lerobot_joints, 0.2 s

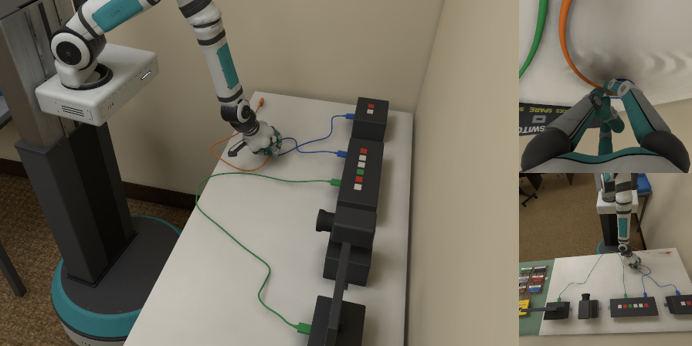R joints -14 49 117 -64 -24 -4, 551 219 30, 29 44 -85, 1 88 47, 39, tips 0 28 100, 8 -3 147, 20 28 147, -12 16 147, -9 -4 148. Torso joints 757. Base. Camera 970 -944 1012, -28 70 -66, 93 37 0
{"j1.pos": -14.3, "j2.pos": 49.1, "j3.pos": 116.7, "j4.pos": -63.8, "j5.pos": -23.5, "j6.pos": -4.1, "grip.pos": 25, "thumb_x.pos": 0.0, "thumb_y.pos": 28.0, "thumb_z.pos": 100.3, "index_x.pos": 7.9, "index_y.pos": -3.2, "index_z.pos": 146.6, "middle_x.pos": 20.2, "middle_y.pos": 27.8, "middle_z.pos": 146.8, "ring_x.pos": -11.8, "ring_y.pos": 16.5, "ring_z.pos": 146.8, "little_x.pos": -9.2, "little_y.pos": -4.3, "little_z.pos": 147.5, "t1.pos": 757.3, "forward.pos": 0.0, "left.pos": 0.0, "turn_left.pos": 0.0}

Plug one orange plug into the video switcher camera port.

{"j1.pos": -14.4, "j2.pos": 49.7, "j3.pos": 116.4, "j4.pos": -62.9, "j5.pos": -23.6, "j6.pos": -5.0, "grip.pos": 25, "thumb_x.pos": 0.0, "thumb_y.pos": 27.5, "thumb_z.pos": 100.0, "index_x.pos": -11.0, "index_y.pos": -3.6, "index_z.pos": 134.8, "middle_x.pos": 20.2, "middle_y.pos": 27.9, "middle_z.pos": 146.7, "ring_x.pos": -11.6, "ring_y.pos": 16.3, "ring_z.pos": 146.9, "little_x.pos": 0.8, "little_y.pos": -1.6, "little_z.pos": 142.1, "t1.pos": 757.4, "forward.pos": 0.0, "left.pos": 0.0, "turn_left.pos": 0.0}
